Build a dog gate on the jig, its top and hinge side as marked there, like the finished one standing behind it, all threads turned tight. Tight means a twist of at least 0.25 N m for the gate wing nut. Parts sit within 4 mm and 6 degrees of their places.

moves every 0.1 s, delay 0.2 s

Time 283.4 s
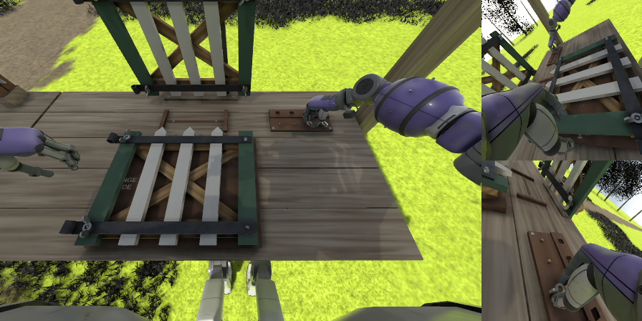C560 R570621363500600500428500569008t515530625i515563626m506543574r490540566e604551279 L394585292500600500414500450036t515479624i524428626m506428625r490460566e377519212 E500560

Rt501510497i502490496m500500497r500500497
Rt501513497i502489497
Rm500500497r500500497
Ri501490497m500500497r500500497
Ri501489496m500500497r500500497
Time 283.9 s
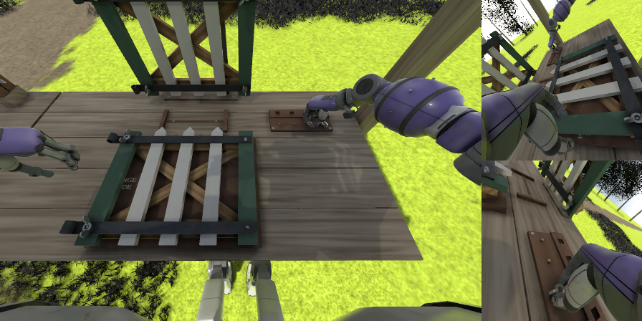C560 R570621363500600500428500569007t515531624i516561626m506544571r490540563e604551279 L394585292500600500414500450036t515479624i524428626m506428625r490460566e377519212 E500560

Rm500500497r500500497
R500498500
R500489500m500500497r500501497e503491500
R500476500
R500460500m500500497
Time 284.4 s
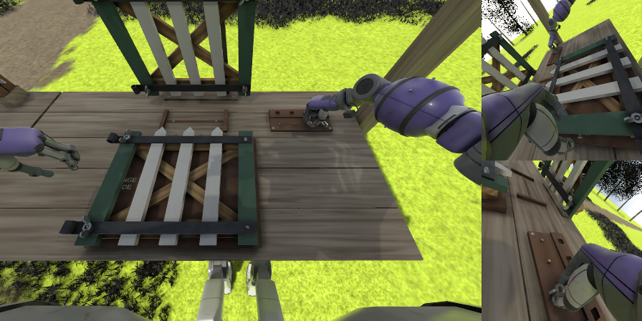C560 R570619363500600500428500569007t515531624i515561625m507544567r490541559e605550279 L394585292500600500414500450036t515479624i524428626m506428625r490460566e377519212 E500560

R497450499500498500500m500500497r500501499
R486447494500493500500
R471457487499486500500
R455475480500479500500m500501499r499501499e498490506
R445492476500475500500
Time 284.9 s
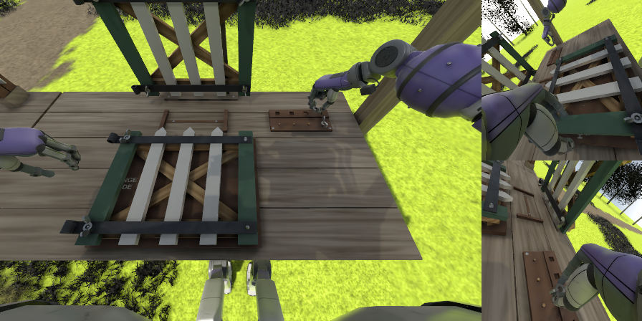C560 R564596360500600500421500562007t515531624i515561625m507544563r490542557e608540278 L394585292500600500414500450036t515479624i524428626m506428625r490460566e377519212 E500560

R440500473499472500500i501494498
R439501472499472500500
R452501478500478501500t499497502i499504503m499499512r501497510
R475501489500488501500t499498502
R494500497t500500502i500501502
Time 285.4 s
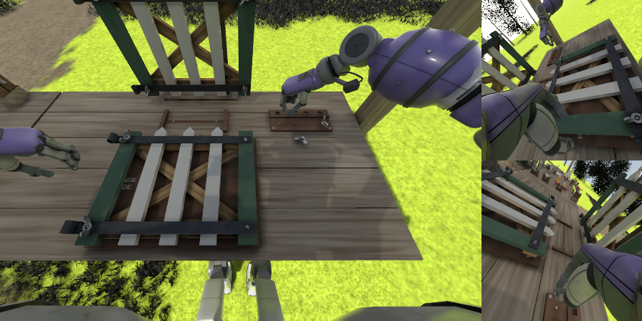C560 R535594347500600500402500521000t515539623i517553624m507544565r490541558e602542285 L394585292500600500414500450036t515479624i524428626m506428625r490460566e377519212 E500560

R501500500t500503501i500497501
R500500500500500500500t500501500i500498500
R503500499503503499500t500492500i499508500
R509500497507507498500t500486499i498516500
R517501494511512497500t500482500i499519500
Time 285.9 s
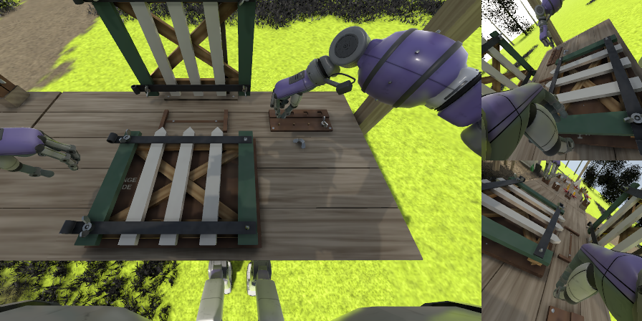C560 R534594346501600502402500519000t515537625i516555626m506544574r490540566e602542285 L394585292500600500414500450036t515479624i524428626m506428625r490460566e377519212 E500560

R522501491515516495500t500482500i500518500
R525501489518519493500t500482500i500517499
R526501489519520492500t500487500i500513500
R526503489519521490500i500507500
R526505490518522488500
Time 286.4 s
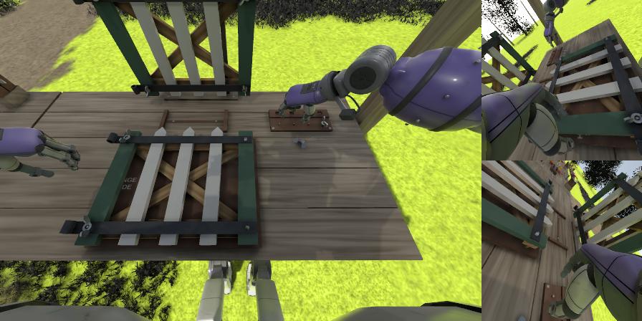C560 R548595342518594530413501550040t515509624i515585626m506544574r490540566e615539270 L394585292500600500414500450036t515479624i524428626m506428625r490460566e377519212 E500560

R522514494515518490500
R516527496511514492500
R509535498506508495500
R504536499
R501530500
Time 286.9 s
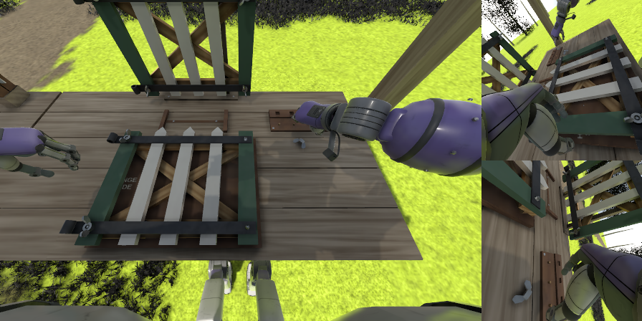C560 R557604340538583540428500570042t515508624i515586626m506544574r490540566e617546264 L394585292500600500414500450036t515479624i524428626m506428625r490460566e377519212 E500560

R500523500
R499513500
R500505500
hold
hold
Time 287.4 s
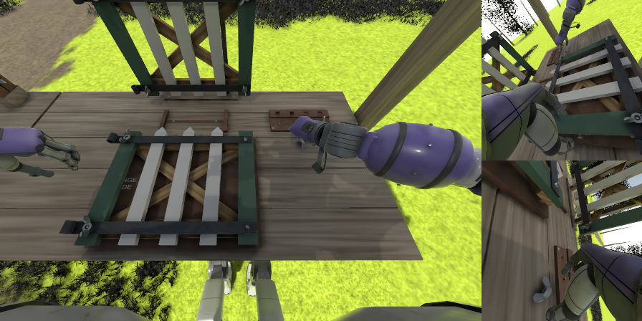C560 R557614340539583540428500570042t515508624i515586626m506544574r490540566e615551264 L394585292500600500414500450036t515479624i524428626m506428625r490460566e377519212 E500560

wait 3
R501508500500500499500
R501517500
R500520500e496507503
R499518500e496506503
R500514501
R500511500
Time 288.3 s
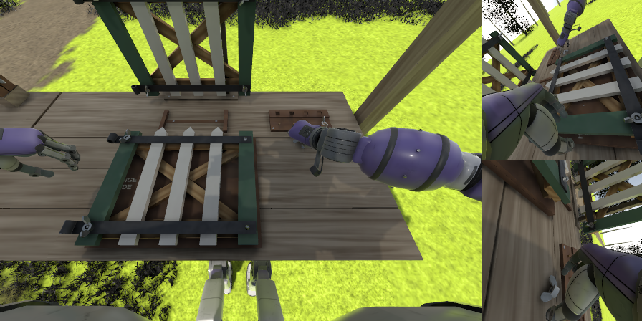C560 R557620340540582540428500570042t515508624i515586626m506544574r490540566e613554264 L394585292500600500414500450036t515479624i524428626m506428625r490460566e377518212 E500560

R500506500
hold
hold
Rt500506500i500496500
hold
hold
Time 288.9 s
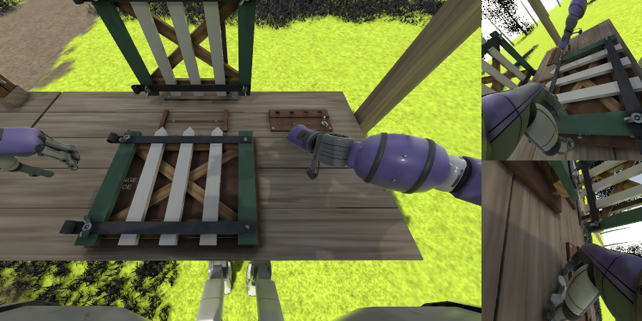C560 R557624340540582541428500570041t514509624i515585626m506544574r490540566e613555264 L394585292500600500414500450036t515479624i524428626m506428625r490460566e377519212 E500560

Rt501504500i500496500
Ri500495500
Rt501503500
R500501500t501504500i501495500
Ri501495500
Rt501499500i501498500
Rt501503500i501495500m500500499
Rt501508499i501491499m501500497r500500497
Rt501509499
Rt501509499i501490499m500500497r500500497
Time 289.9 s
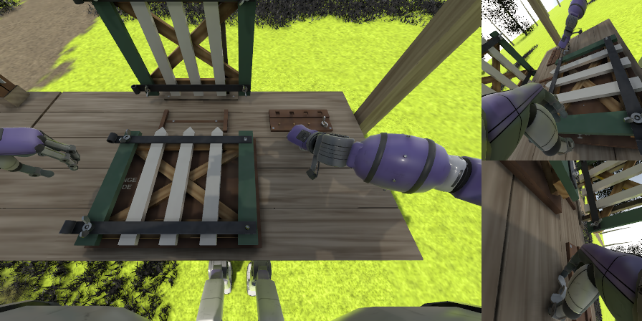C560 R557624340540582541428500570032t514515624i515579626m506544574r490540566e613555264 L394585292500600500414500450036t515479624i524428626m506428625r490460566e377519212 E500560

Rt501509499m500500497r500500497
Rt502509499m500500497r500500497
Rm500500497r500500497
hold
R500497500m500500497r500501497
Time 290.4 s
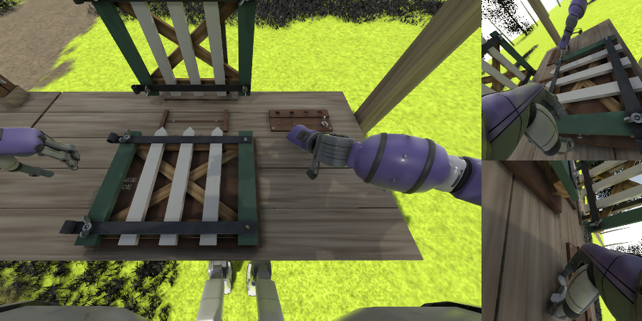C560 R557624340540582541428500570030t514516624i514578625m506544568r490540560e613555264 L394585292500600500414500450036t515479624i524428626m506428625r490460566e377519212 E500560

R500490500500501500500
R500485499498501502500m500500497
R501485498495501505500t500509499r500501499
R501489496492500508500
R501494495489500511500m500501499r499502499
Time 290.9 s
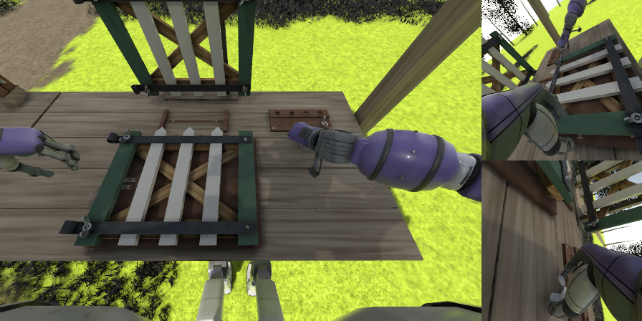C560 R557619339538585537429500571030t515516624i515578625m506544564r490541557e614552264 L394585292500600500414500450036t515479624i524428626m506428625r490460566e377518212 E500560

R502498494487500513500
R502498493487500514500
R502499493487500514500
R501499493486500513500
R501499494486500513500
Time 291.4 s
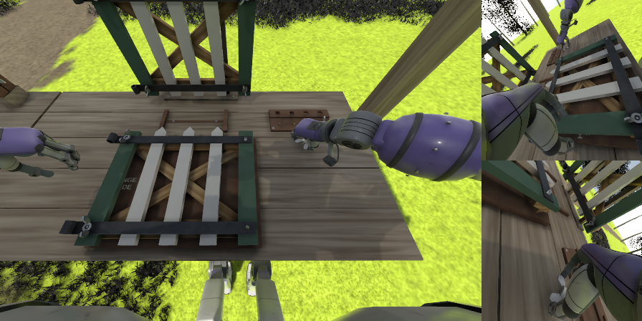C560 R557618335517597517429500570031t515516624i515578625m506545563r489543556e618546262 L394585292500600500414500450036t515479624i524428626m506428625r490460566e377519212 E500560

R501499493486500514500
R502499493486501514500
R502499493486501514500
R501500493487500514500
R501501493487500514500
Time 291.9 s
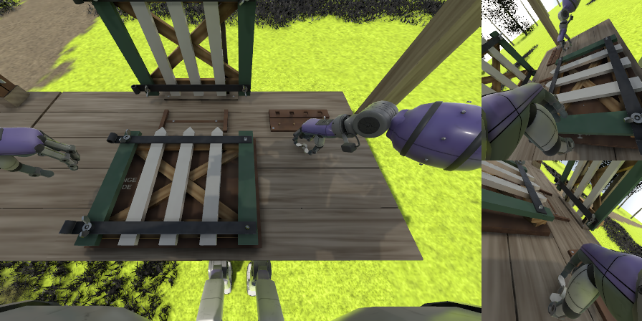C560 R557618330493599492429501571031t515516624i515578625m506545563r489543556e618543262 L394585292500600500414500450036t515479624i524428626m506428625r490460566e377519212 E500560

R501501493486500513500
R500500493486500513500t499509499e496506505
R500500493486500514500e495507505
R501501493487500514500e495509505
R501501493487500514500
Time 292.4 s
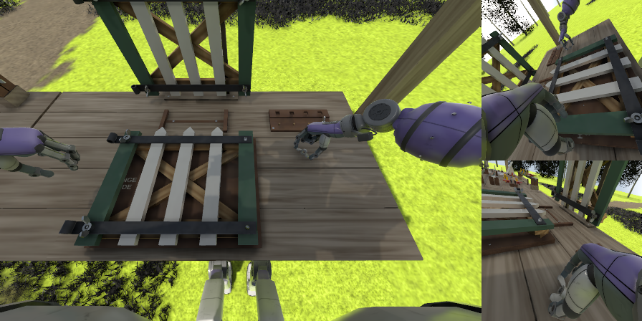C560 R556617326469590469429500571031t514516624i515578625m506545563r489543556e617546263 L394585292500600500414500450036t515479624i524428626m506428625r490460566e377519212 E500560

R501502493486500514500
R500501493486500513500
R501502492486500513500
R501501493488500512500
R500501494490500510500
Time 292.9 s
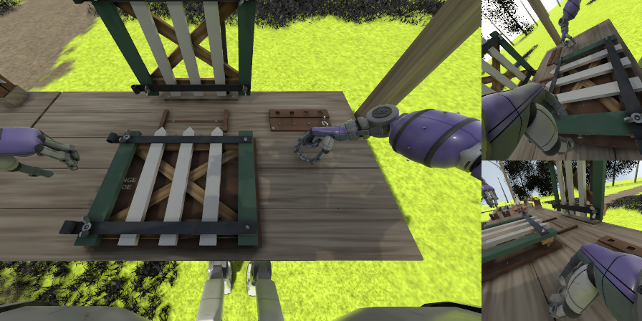C560 R556617321448567447429500570031t514516624i515578625m506545563r489543556e613553266 L394584292500600500414500450036t515479624i524428626m506428625r490460566e377518212 E500560

R500501495492500508500
R500502496494500506500e493511501
R501501498496500504500e494509500
R500501499498500502500
hold
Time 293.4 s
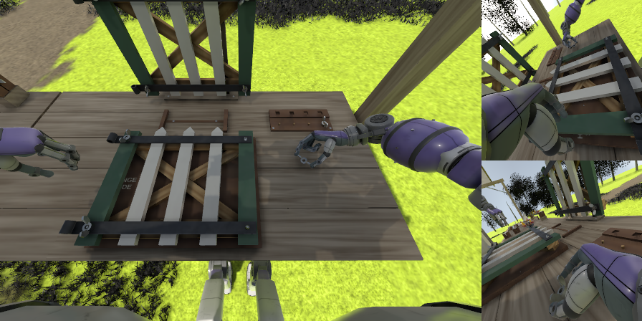C560 R556617319441555441429500570031t513516624i515578625m506545563r489543556e609558268 L394585292500600500414500450036t515479624i524428626m506428625r490460566e377519212 E500560

hold
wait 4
R500504500t502509499
R500508500
R500510500e495509500
R500509500e495510499
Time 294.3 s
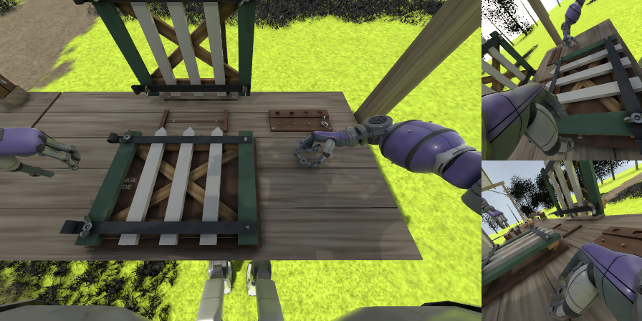C560 R556619319441554440429500571031t514516624i515578625m506545563r489543556e608560268 L394585292500600500414500450036t515479624i524428626m506428625r490460566e377519212 E500560

R500506499
hold
hold
Rt500507499i501493499
Rt500502500i500498500
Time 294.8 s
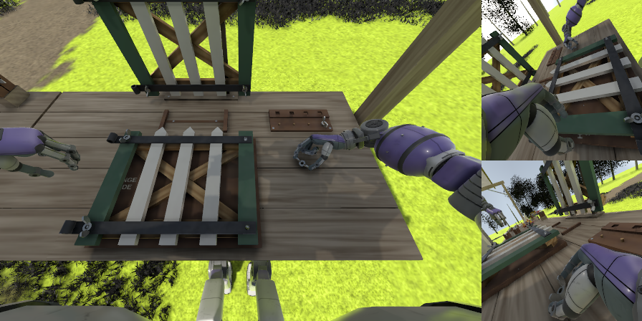C560 R556621319441554440429500571031t515516624i515578625m506545563r489543556e607562268 L394585292500600500414500450036t515479624i524428626m506428625r490460566e377519212 E500560

Rt500499500i500501500
Rt500499500i500501500
Rt500498500i500502500
Rt500498500i500502500
Rt500495500i500505500m500500502r500499502
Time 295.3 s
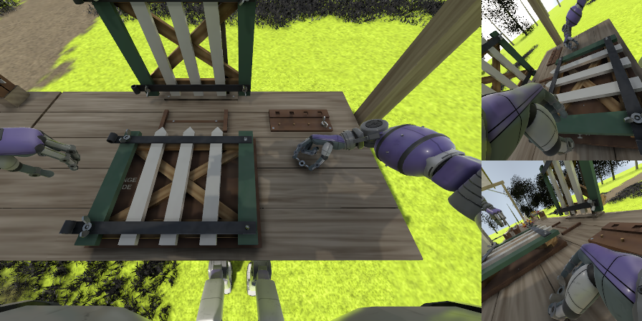C560 R556621319441554440429500571034t514514624i515580625m506545563r489543556e607562268 L394585292500600500414500450036t515479624i524428626m506428625r490460566e377519212 E500560

Rt500490500i500510500m500499505r500499505
Rt500490500i500510500m500498507r501497506
Rt501493500m500499507r501498506
Rm500500506r500499505
hold
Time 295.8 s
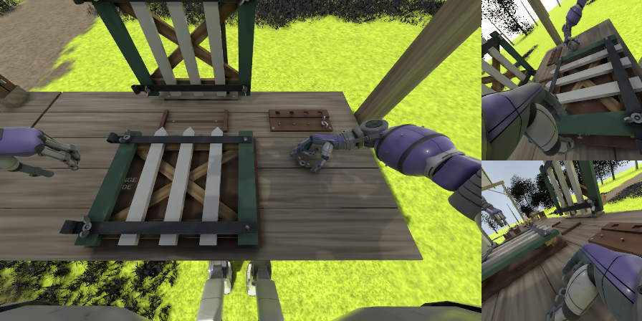C560 R556621319441554440429500571050t514503624i514592626m506543570r490540562e607562268 L394585292500600500414500450036t515479624i524428626m506428625r490460566e377519212 E500560

Rr500500502
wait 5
R500499500
R500493500
R500486500
R500481500501500498500
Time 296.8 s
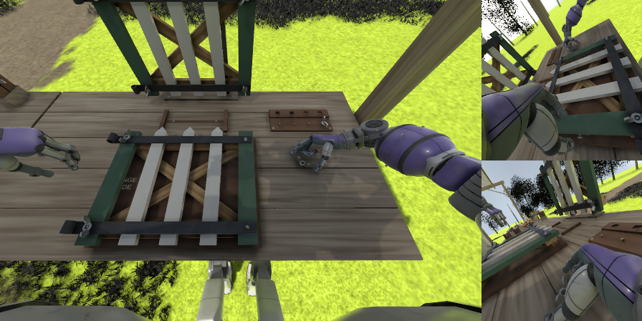C560 R556620318441554440429500571051t515502624i514592626m506544574r490540566e607562268 L394585292500600500414500450036t515479624i524428626m506428625r490460566e377519212 E500560

R500481500503500496500
R499485500507500493500
R498490499511500490500
R499492499512500488500
R499493498513500487500
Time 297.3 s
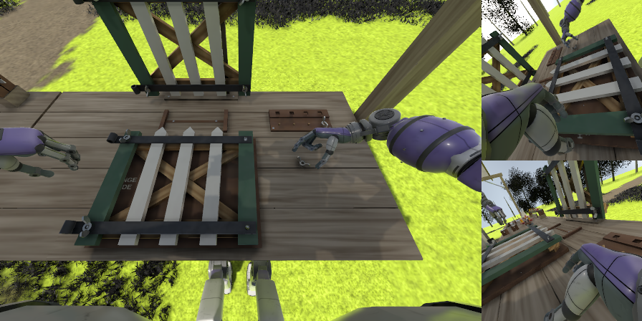C560 R556613319447565446429500571051t515502624i514592626m506544574r490540566e614555263 L394585292500600500414500450036t515479624i524428626m506428625r490460566e377519212 E500560

R498493498513500487500
R498493498514500486500
R498493498513500486500
R498493499513500487500
R498494498513500487500
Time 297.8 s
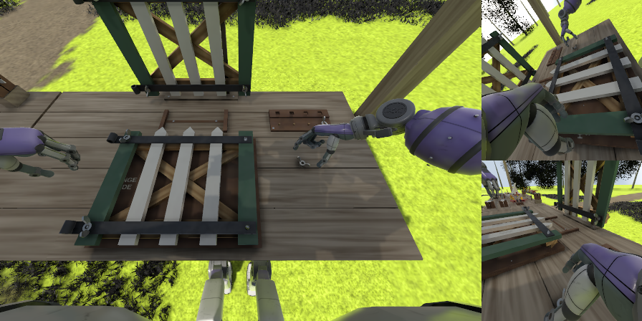C560 R556610318466587465429501571051t515502624i514592626m506544574r490540566e620546257 L394585292500600500414500450036t515479624i524428626m506428625r490460566e377519212 E500560

R498494498514500487500
R498494498514499487500
R498494498513499487500
R498495498511500488500
R499496499510500490500
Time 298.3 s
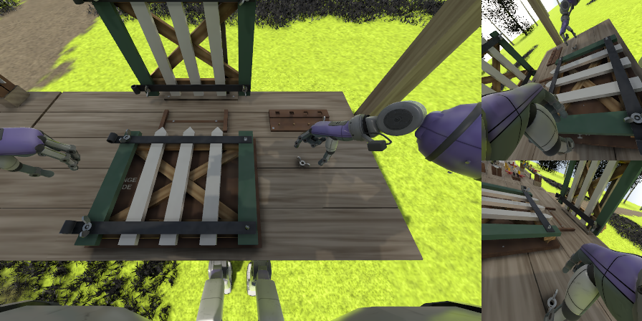C560 R556608318488598487429500570051t515502624i514592626m506544574r490540566e623540252 L394585292500600500414500450036t515479624i524428626m506428625r490460566e377519212 E500560

R499498499507500493500
R499499499505500495500
hold
R500499500501500499500
hold
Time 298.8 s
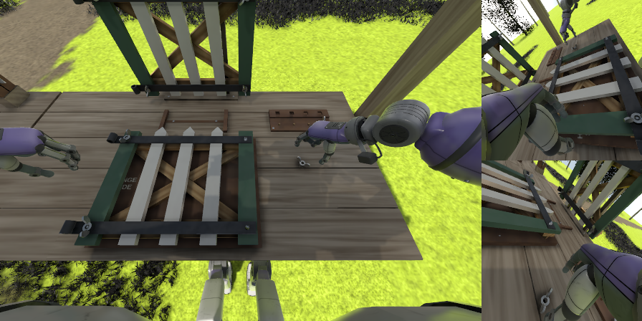C560 R555606318500600499429500571051t515502624i514592626m506544574r490540566e624539251 L394585292500600500414500450036t515479624i524428626m506428625r490460566e377519212 E500560

R500500500
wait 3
R500488500t500505500i501495500
R500478500500498500500t500511500i501490500
R501478500500489499500t499511500i500489500e502490500
R501485500500479500500t500511500i500489500e499493506
